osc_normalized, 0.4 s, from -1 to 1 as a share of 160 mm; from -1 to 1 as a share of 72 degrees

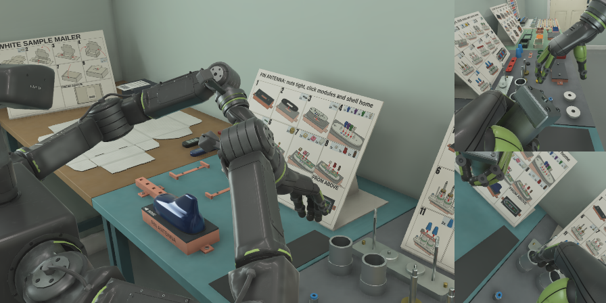R 410 -275 152, 0 1 -100, 98 18 0, 96, tips 15 -12 123, 21 106 124, 4 106 125, -13 107 122, -28 104 102. L 471 -88 174, -50 -27 -82, -40 91 -5, 0, tips 15 -42 120, 19 -54 122, 4 -52 121, -12 -54 119, -28 -60 108. Base. Camera -121 -867 641, 53 75 -40, 80 -60 -6

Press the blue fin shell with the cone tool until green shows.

[0.000, 0.000, 0.000, 0.000, 0.000, 0.000, -1.00, 0.000, 0.000, 0.000, 0.000, 0.000, 0.000, 0.000, 0.000, 0.000, 0.000, 0.000, 0.000, 0.000, 0.000, 0.000, -0.002, -0.312, -0.286, 0.131, -0.280, -0.178, 1.00, 0.000, 0.000, 0.000, 0.000, 0.000, 0.000, 0.000, 0.000, 0.000, 0.000, 0.000, 0.000, 0.000, 0.000, 0.000, 0.000, 0.000, 0.000]
